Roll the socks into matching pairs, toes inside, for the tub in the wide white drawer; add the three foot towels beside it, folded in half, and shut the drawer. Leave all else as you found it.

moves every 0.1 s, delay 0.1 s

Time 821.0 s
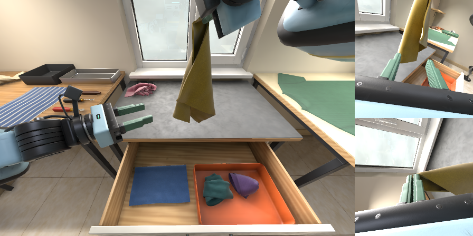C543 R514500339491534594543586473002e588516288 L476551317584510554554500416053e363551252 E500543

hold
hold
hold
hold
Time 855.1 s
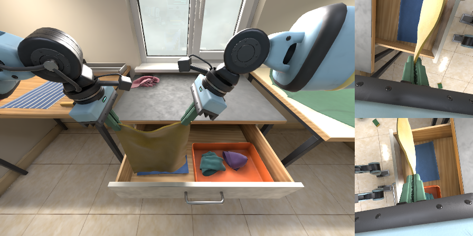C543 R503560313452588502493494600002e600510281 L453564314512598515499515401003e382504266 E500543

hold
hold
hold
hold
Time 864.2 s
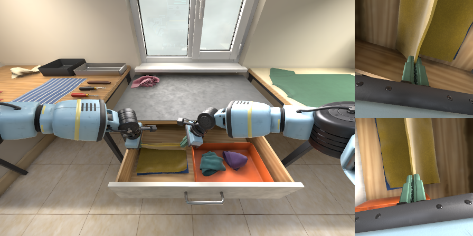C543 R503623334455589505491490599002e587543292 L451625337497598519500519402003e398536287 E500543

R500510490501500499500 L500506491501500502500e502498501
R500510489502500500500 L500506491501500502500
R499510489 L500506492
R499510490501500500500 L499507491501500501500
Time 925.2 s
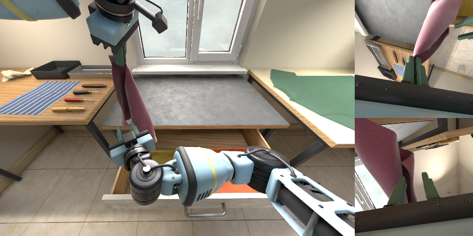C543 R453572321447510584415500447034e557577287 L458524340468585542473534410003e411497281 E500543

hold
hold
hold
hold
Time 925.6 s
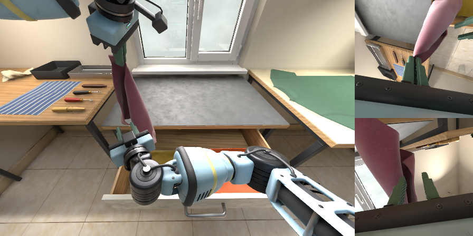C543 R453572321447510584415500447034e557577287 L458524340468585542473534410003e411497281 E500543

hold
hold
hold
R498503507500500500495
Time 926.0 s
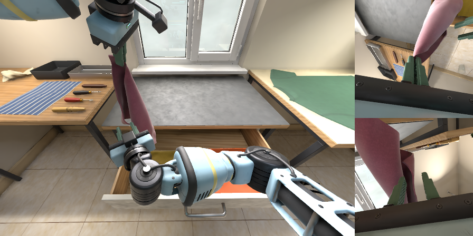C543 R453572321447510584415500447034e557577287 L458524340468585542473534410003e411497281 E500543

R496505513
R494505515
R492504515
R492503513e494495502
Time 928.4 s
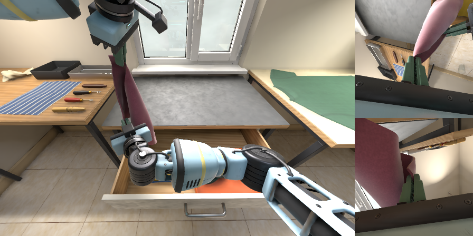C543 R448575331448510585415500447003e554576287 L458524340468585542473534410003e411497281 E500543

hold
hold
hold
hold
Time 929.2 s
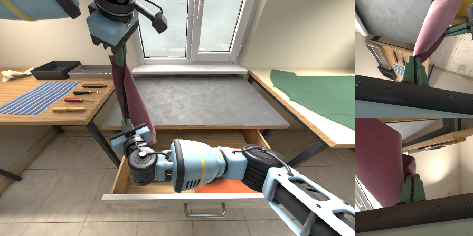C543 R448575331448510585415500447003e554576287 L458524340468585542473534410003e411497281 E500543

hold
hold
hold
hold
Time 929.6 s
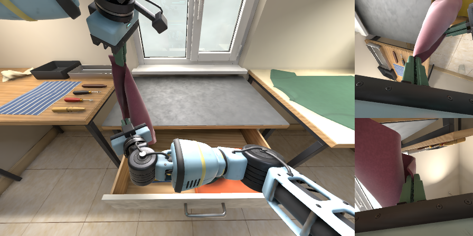C543 R448575331448510585415500447003e554576287 L458524340468585542473534410003e411497281 E500543

hold
L500501500500498499500
R500499499499500499500 L500501499500496497500
R501499497499499498500 L500502498499494495500
R501499496499498498500 L500502498499492493500
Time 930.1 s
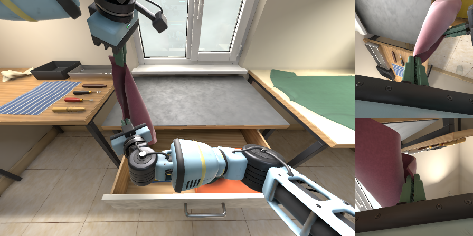C543 R448575331448511585415501447003e554576287 L458524339468586541476535409003e411497281 E500543

R502499497499498497500 L501503498499489492500
R502498497499498497500 L501504497498488491500
R503498496499498497500 L500504497498488490500
R503498496499498497500 L500503497499487490500
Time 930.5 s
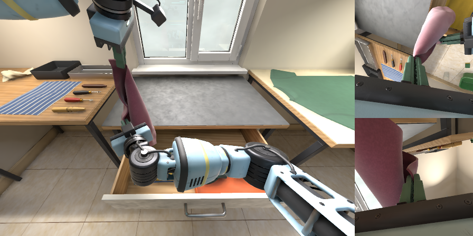C543 R449574329446514583417503445003e556574288 L459526338473590534495534406003e411499281 E500543

R503497496499498497500 L500503497499487491500
R503497496499498497500 L501503496499488491500
R503498496498498497500 L501503497499488490500
R504498496498498497500 L501503497498488490500
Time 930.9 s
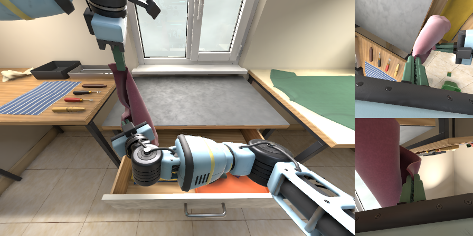C543 R450573327444518581419506442003e558572289 L459527337481594528517531407003e409500282 E500543

R504497496499498497500 L500503497498487491500
R504497496499498497500e505491504 L501503496499487491500e493501498
R504498495499498497500 L501503496499488490500e491502497
R504497495499498497500 L500503497499488490500e491503498
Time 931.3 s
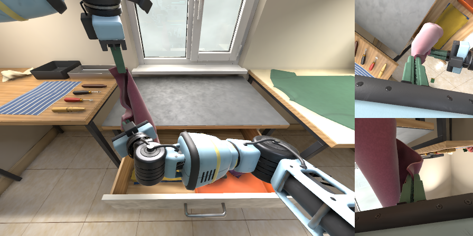C543 R452572325443522579420508440003e560569290 L459528335490597523539525411003e406502281 E500543

R504497496498498497500 L500504497498488491500
R505497496498497496500 L501503497498487492500
R506497495499497496500 L500503496498486493500
R506497495499497496500 L500503496497486494500
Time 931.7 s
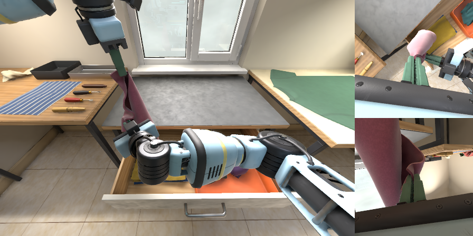C543 R454571323441527576423511437003e563566292 L459530334500598519558516420003e403504281 E500543

R506497495498497495500 L500503496497486494500
R506497495498497495500 L499502496497486494500
R507497494498496495500 L499502496497486494500
R507496494498496495500 L499503496498486494500
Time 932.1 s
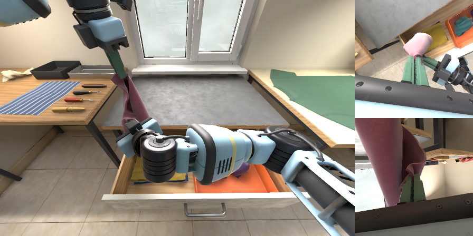C543 R457569320440533572427515433003e567561293 L459531332506599515576505435003e400505280 E500543

R508496495498497496500 L499503496498486494500
R508496494498497496500 L499502495497486494500
R509496495498497495500 L499502495497486494500
R509496494498497495500e508486502 L499503495497486494500
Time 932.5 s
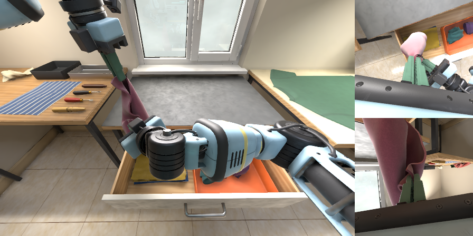C543 R460568318439539569431517429003e569558293 L459532330511599513587497451003e397507279 E500543

R509496494498497495500e509485502 L499503495497486494500
R509496495498496495500 L499503496497486494500
R509496495498496495500 L499503496497486494500
R509496495498497495500 L498503495498486494500
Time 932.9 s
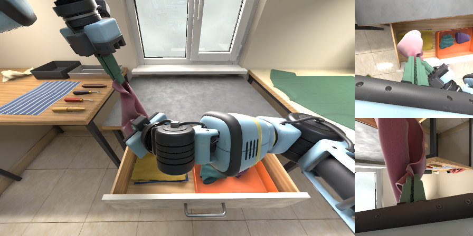C543 R464566316439545565436520426003e573553294 L458533328517598511595487470003e393508278 E500543

R509495495498497496500 L498504494498486494500
R509496494497497496500 L498504495497486494500
R509497495497496494500 L498504495496487493500e490501493
R510496495498496494500 L498505494495487493500e489504493
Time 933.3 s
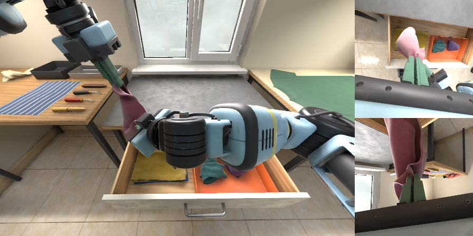C543 R469564313439552560442521422003e578547294 L457535326525596512597476494003e387510275 E500543

R510496495498496494500 L497505493494487493500e489507494
R510496495497496494500 L497506493494487493500e488507493
R510495495497495493500 L497506493495487493500
R511495494497495493500 L497507493495488493500
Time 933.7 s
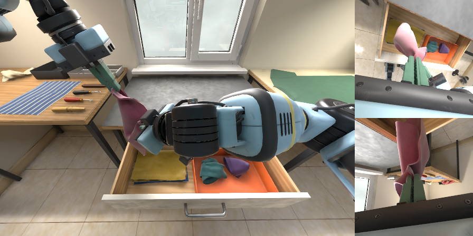C543 R473562311441560554449523417002e582541294 L456537323533594509593466515003e382513271 E500543

R511496494497496494500 L496507493494488492500
R511496495497496494500e508487498 L496507493494487492500
R511496495497496494500e508485497 L496508493495487493500
R511496495498496494500 L496508492495488493500
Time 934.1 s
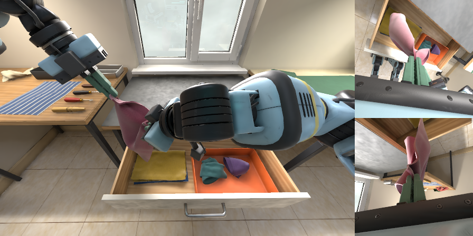C543 R478560309443567548456524414002e584537293 L455540320541591508585458533003e378516268 E500543

R511496495498495494500 L496508492495488493500
R510498496497495493500 L496509493494487493500
R510498497497496493500 L497508493494487493500
R510498496497496494500 L497507493494488493500
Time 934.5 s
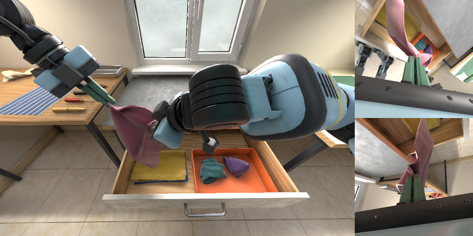C543 R482559307447574542464525410002e587533292 L453544317549587510572454552003e372520263 E500543

R510499496497496494500 L498507493493488492500
R509500497497496494500 L499507492492489492500
R508500498498496495500 L498508492492490492500
R508500498498496495500 L499508492491491492500
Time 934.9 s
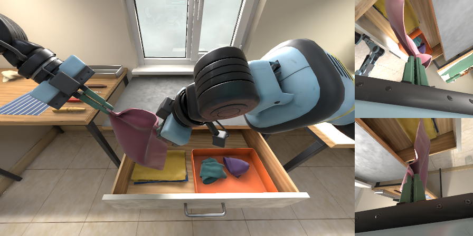C543 R487559305452580536471524407002e589530291 L452547314557582510556453568003e367524258 E500543

R509500498498496495500 L499507493490492492500
R509500498498496495500 L499507493490492491500
R508500497497496495500 L499507492490491491500
R507500497497497494500 L499507492490491492500
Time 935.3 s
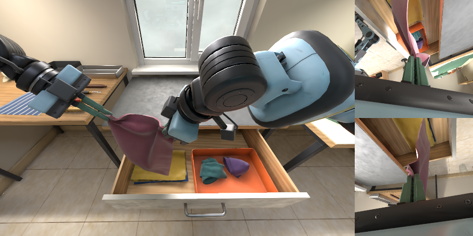C543 R491559304457585530480523405002e590529290 L451551310567574507538458582003e363529252 E500543

R508500498498497494500 L499507493490492492500
R508501498498496495500 L499507493490492491500
R508500498498496495500 L499508493490491491500
R508500498498496495500 L500507493491491492500
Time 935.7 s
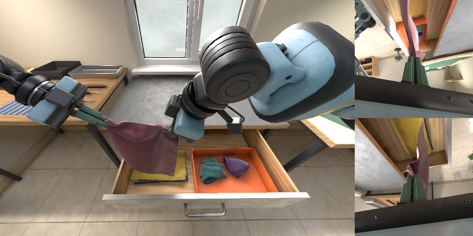C543 R494559303462589525485521403002e591527290 L451554308574567505524466591003e361532249 E500543

R507500498497496495500 L500507493491491492500
R507501498497497495500 L499507493490491491500
R506500498498497494500 L499508493490492491500
R506500498498496494500 L499508493490492492500
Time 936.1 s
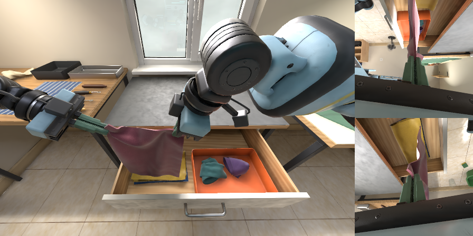C543 R497559303467592520492518402002e591526290 L451557305582557506508478597003e358535242 E500543

R506500498498496495500 L500507494491492493500
R506501499498497496500 L500506495492493493500
R504500499499498497500 L500504496494495494500
R502500499499498498500 L500503497495496496500
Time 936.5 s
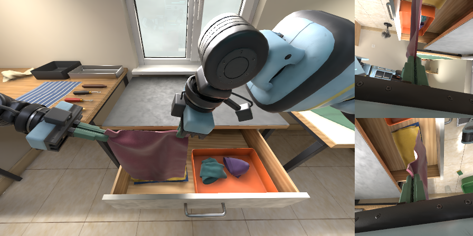C543 R500559302474595516498516401002e590525290 L451560302587548509495491599003e356538237 E500543

R501500500
L500501500
hold
hold
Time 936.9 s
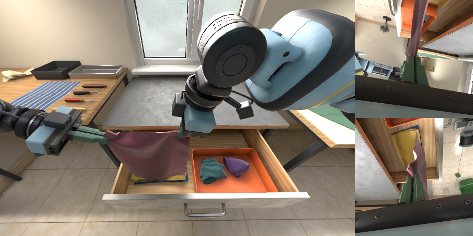C543 R501559302475596515500515401002e589525290 L450561302588546510491496600003e355538235 E500543

hold
hold
hold
hold
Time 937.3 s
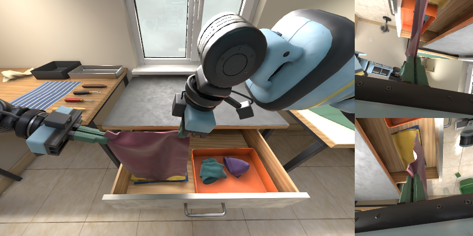C543 R501559302475596515500515401002e589525290 L450561302588546510491495600003e355538235 E500543

hold
hold
hold
hold
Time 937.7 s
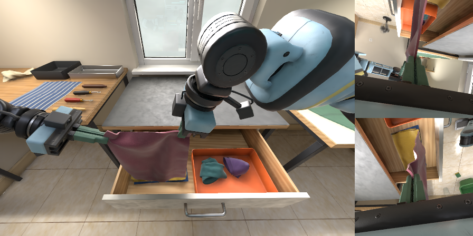C543 R501559302475596515500515401002e589525290 L450561302588546510491495600003e355538236 E500543

hold
hold
hold
hold
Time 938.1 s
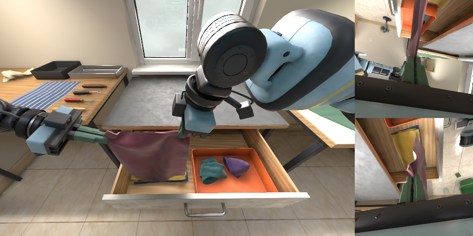C543 R501559302475596515500515401002e590525290 L450561302588546510491495600003e355538236 E500543

hold
hold
hold
hold
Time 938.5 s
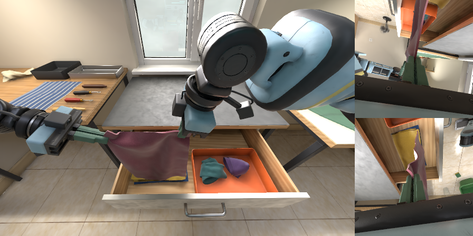C543 R501559302475596515500515401002e590525290 L450561302588546510491495600003e355538236 E500543

hold
hold
hold
hold
hold
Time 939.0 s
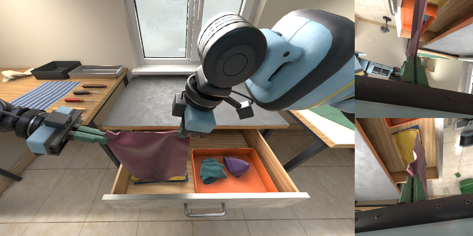C543 R501559302475596515500515401002e589525290 L450561302588546510491495600003e355538236 E500543

hold
R501502496e501497499 L499501496
R502504493499500500500 L498503493
R502505490 L498505490
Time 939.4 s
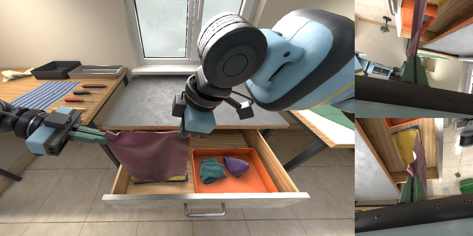C543 R501559301475596515500515401002e590524290 L450561301588546510491496600003e355538235 E500543

R502507488498499499500 L498507488
R502509489 L498509488
R502511490498500500500 L497509490500499499500
R502511493498500500500 L498510493
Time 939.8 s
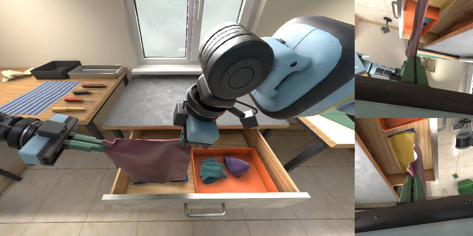C543 R502563296476596513501513401002e591526290 L449565296588546510491495599003e354539229 E500543

R501511495498500500500 L498511495
R500512498498500500500 L498512498
R500513501 L499512501
R501511505 L500511505
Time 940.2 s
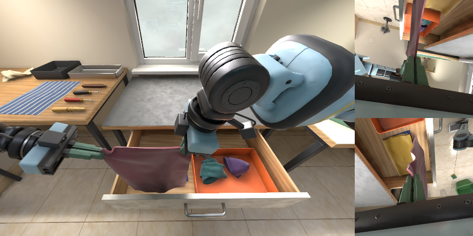C543 R502567294476596510500511401002e592528290 L449569294589545511491495599003e353540227 E500543

R501510508 L500510509
R500507511 L500507511
R500503512 L500503512
R500500513 L499501513e503497512
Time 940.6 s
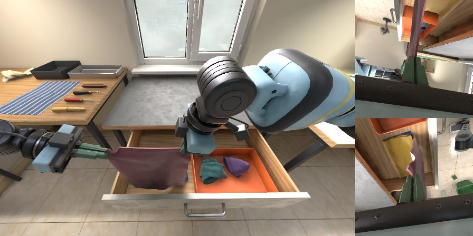C543 R502572298476596510500510401002e592532290 L449573298589545510491495599003e354541232 E500543

R500500515 L499501514
R500501515 L500501516
R500501515 L500501516
R500501515 L500501515
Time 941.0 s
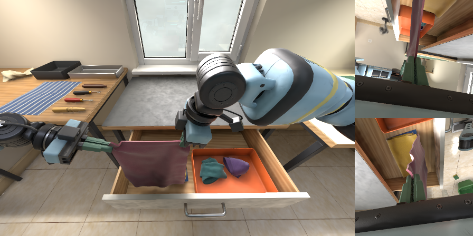C543 R502572305476596510500510401002e591533290 L449574305589545510491495599003e356541237 E500543

R500501514e500497500 L500502514
R500503513e500498500 L500503513500499500500
R501505512e498504501 L500505512
R501508511e499506501 L500508511500499500500
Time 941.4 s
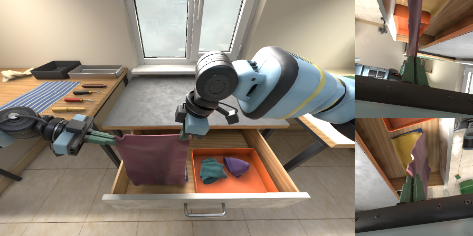C543 R502573310475596510500510401002e591532291 L449574310589545511490495599003e357541241 E500543

R500510510 L499511510500498500500
R500510510 L499511510501498501500
R500510510 L500510510501498502500
R500510510500500499500 L500510510501498502500
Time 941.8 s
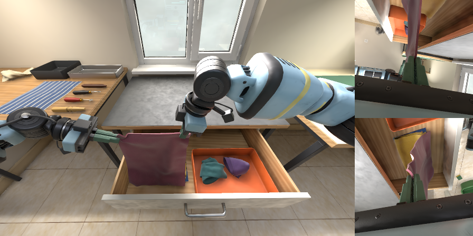C543 R502577315476596510500510401002e590534291 L448578315588545513488494599003e358542244 E500543

R500510510 L499510510501498502500
R500510510 L499511510501498503500
R501510510500500499500 L500510510501498503500
R501510510 L500510510501498503500
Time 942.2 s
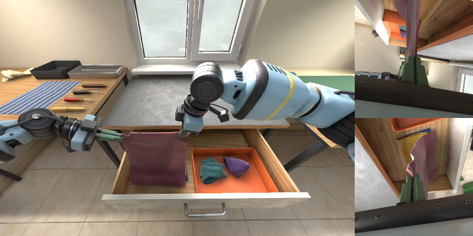C543 R502581319476597510500510401002e589537292 L448583319586548516486493599003e360543247 E500543

R500509510500500499500 L499510510501498503500
R500510510 L499510511501497502500
R500510510500500499500 L500510510502497502500
R500510510 L500510509502498503500e503498506
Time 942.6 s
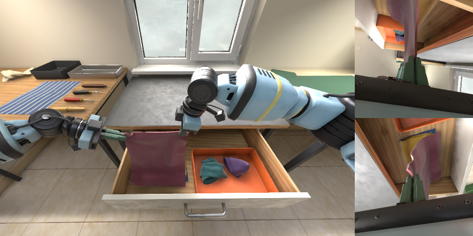C543 R502586324478597510500510401002e586540292 L448588324584551520483490598003e362544251 E500543

R500509510500500499500 L499510510501498503500e504496508
R501510510 L500510511501498503500e504501507
R500510509 L500510510501498503500e504502507
R500509508500500499500 L500509509501498502500
